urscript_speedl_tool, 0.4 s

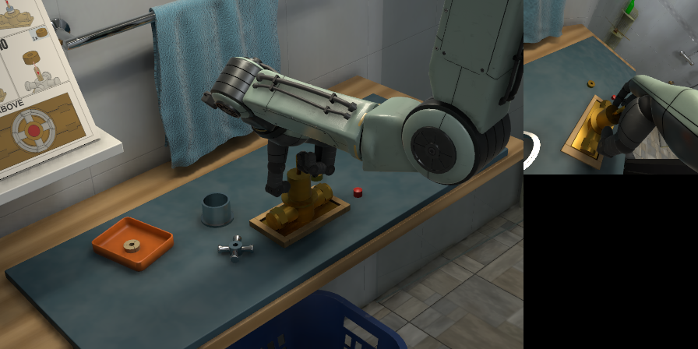R 26 728 1128, 1 100 -1, 77 0 64, 31, tips 21 22 130, 22 90 130, 8 53 80, -13 50 71. Camera 814, -3 53 85, 100 6 0

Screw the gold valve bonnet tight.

speedl(in_tool([0.003, 0.004, 0.000, 0.00, 0.00, -1.40]), a=5)
rq_move(189)
set_thumb([0.002, 0.003, -0.002])
set_index([0.000, 0.000, 0.000])
set_middle([0.000, 0.000, 0.014])
set_ring([0.000, -0.003, 0.013])
